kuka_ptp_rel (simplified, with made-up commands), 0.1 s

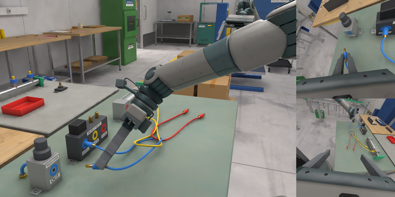R joints 38 37 -23 134 -87 85 -18, 442 -70 1148, 1 80 -60, 100 1 3, 128. L joints 49 82 -75 91 -147 61 59, 530 796 933, 31 62 -72, 49 -75 -44, 14. Torso joints 814. Camera 132 1232 1310, 48 -81 -33, -86 -51 0

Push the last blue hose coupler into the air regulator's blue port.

L: PTP_REL {A1 0.30, A2 -0.89, A3 -0.13, A4 -2.85, A5 0.87, A6 -3.10, A7 -5.05}
L: GRIP(0.3)
